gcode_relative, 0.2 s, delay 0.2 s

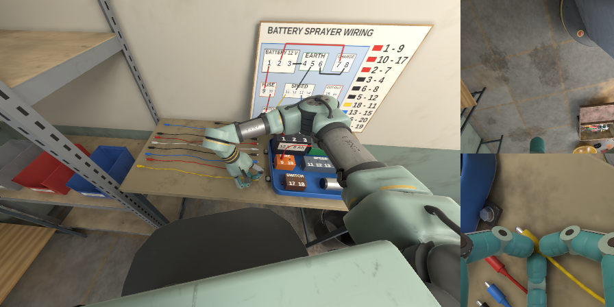R 387 -149 5, -16 -51 -85, 26 81 -53, 7, tips 0 -12 131, 10 5 133, -10 5 133. L 220 384 325, 0 0 -100, 0 -100 0, 142, tips 0 82 147, 71 -41 147, -71 -41 147. Base. Head -10 50. Camera 100 -11 531, 63 -11 -77, -17 -99 0

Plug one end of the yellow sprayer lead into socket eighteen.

T1 G91 G1 X-0.1 Y0.3 Z9.4 A0.0 B0.0 C0.0 S0.0
